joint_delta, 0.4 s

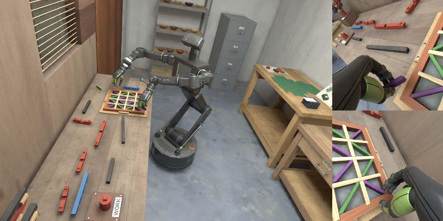R joints 89 58 -88 95 67 -62 41, 574 -304 91, -1 0 -100, 100 2 -1, 20, tips 15 29 124, 23 65 126, 6 64 126, -10 41 65, -22 39 59. L joints 104 20 -110 85 67 -72 89, 598 83 93, -1 0 -100, -95 -30 1, 6, tips 15 -35 125, 24 -56 126, 6 -57 125, -10 -42 57, -22 -41 53. Torso joints 377. Base. Camera 1470 1150 984, -61 -57 -54, -74 66 14

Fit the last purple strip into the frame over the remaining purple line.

R507499495280633569250501t500500501i500500500m500500500r500500500l500500500 L507500497500508501497494t501491497i499504499m500503499r500500500l500500500 T496 B500500500
